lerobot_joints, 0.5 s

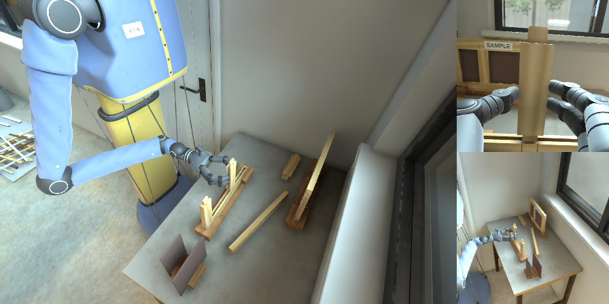R joints 1 30 -75 115 69 -6 97, 547 -32 149, 99 14 0, 14 -99 0, 39, tips 0 -31 176, 15 31 178, -15 31 178. Torso joints 924. Base. Camera 922 -527 929, -42 55 -72, 79 62 2
{"j1.pos": 1.1, "j2.pos": 30.4, "j3.pos": -75.2, "j4.pos": 115.2, "j5.pos": 68.7, "j6.pos": -6.3, "j7.pos": 96.9, "grip.pos": 26, "thumb_x.pos": 0.0, "thumb_y.pos": -30.6, "thumb_z.pos": 176.0, "index_x.pos": 15.2, "index_y.pos": 31.0, "index_z.pos": 177.7, "middle_x.pos": -15.2, "middle_y.pos": 30.8, "middle_z.pos": 178.0, "t1.pos": 924.3, "forward.pos": 0.0, "left.pos": 0.0, "turn_left.pos": 0.0}

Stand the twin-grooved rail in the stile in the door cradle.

{"j1.pos": 1.0, "j2.pos": 30.4, "j3.pos": -75.2, "j4.pos": 114.6, "j5.pos": 68.6, "j6.pos": -6.2, "j7.pos": 97.3, "grip.pos": 16, "thumb_x.pos": 0.0, "thumb_y.pos": -9.8, "thumb_z.pos": 169.0, "index_x.pos": 15.2, "index_y.pos": 14.1, "index_z.pos": 172.8, "middle_x.pos": -15.2, "middle_y.pos": 12.9, "middle_z.pos": 173.0, "t1.pos": 924.0, "forward.pos": 0.1, "left.pos": 0.0, "turn_left.pos": 0.0}
